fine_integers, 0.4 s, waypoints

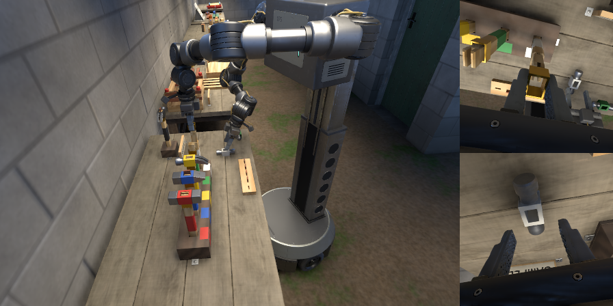R 338 -183 76, 37 -13 -92, 29 96 -2, 56. L 534 -63 301, 0 0 -100, -34 -94 0, 22. Base. Camera 714 841 818, -29 -75 -59, -92 39 -5
33794,-18301,7556,3943,27117,-1029,5628,53368,-6286,30087,-30923,5501,44,2229,0,0,0

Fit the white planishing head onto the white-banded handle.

34340,-18834,6246,4788,26839,-1056,5628,53304,-6243,30136,-30924,5498,35,0,0,0,0
